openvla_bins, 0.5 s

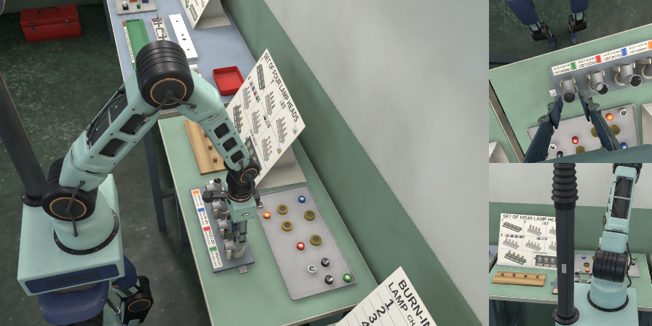R -19 199 1289, -4 68 73, -30 -71 64, 40. Base. Camera 1182, 4 -68 -73

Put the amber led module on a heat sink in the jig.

130 123 126 128 128 128 73 128 128 128
